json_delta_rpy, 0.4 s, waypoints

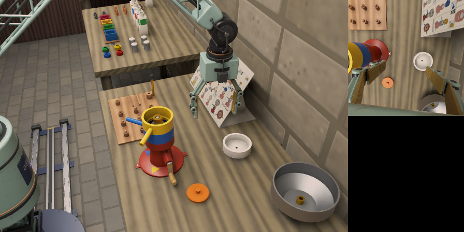R 882 -86 216, -3 0 -100, 99 -12 -3, 140. Camera 487 -977 974, 20 76 -62, 96 -28 -4

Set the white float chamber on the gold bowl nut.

{"arm": {"position": {"x": 99.8, "y": -13.2, "z": -129.0}, "rotation": {"roll": -0.2, "pitch": -1.5, "yaw": 0.0}}}
